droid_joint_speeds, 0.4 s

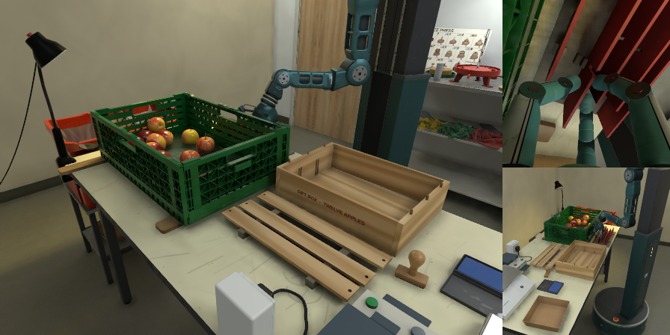R joints 10 -10 103 13 -62 138, 373 -63 64, -4 -21 -98, -90 -41 12, 17, tips 0 -17 153, 15 9 152, -15 9 152. Torso joints 765. Base. Camera 755 1016 532, -26 -85 -45, -96 30 0

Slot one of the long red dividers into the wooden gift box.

[0.00, 0.00, -0.03, 0.00, 0.02, -0.01, 0.90, 0.000, 0.007, 0.000, -0.005, -0.004, 0.000, 0.005, -0.004, 0.000, 0.000, 0.000, 0.000, 0.000]
